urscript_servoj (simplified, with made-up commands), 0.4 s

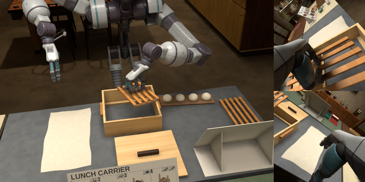R joints 49 125 -37 134 82 -28 40, 494 -488 270, 0 0 -100, 100 0 0, 119, tips 21 -14 152, 30 130 154, 6 130 155. L joints 87 27 -56 107 65 -76 -13, 702 -63 189, 19 4 -98, -24 97 0, 3, tips 23 -40 134, 27 -70 136, 9 -56 78. Torso joints 443. Base. Camera 2046 -291 1125, -82 14 -56, 20 98 -4
right: servoj([0.8558, 2.1894, -0.6544, 2.3308, 1.4350, -0.4951, 0.7015])
right: rq_move(0)
right: set_thumb([0.021, -0.014, 0.152])
right: set_index([0.030, 0.130, 0.154])
right: set_middle([0.006, 0.130, 0.155])
left: servoj([1.5102, 0.4791, -0.9739, 1.8648, 1.1327, -1.3228, -0.2344])
left: rq_move(249)
left: set_thumb([0.023, -0.040, 0.134])
left: set_index([0.027, -0.070, 0.136])
left: set_middle([0.009, -0.056, 0.078])
set_torso([0.443])
set_base([0.000, 0.000, 0.0000])

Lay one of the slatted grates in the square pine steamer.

right: servoj([0.8572, 2.1899, -0.6556, 2.3314, 1.4356, -0.4936, 0.7012])
left: servoj([1.5295, 0.3670, -1.0198, 1.8360, 1.2016, -1.3115, -0.4155])
left: rq_move(255)
left: set_thumb([0.025, -0.050, 0.129])
left: set_index([0.029, -0.061, 0.131])
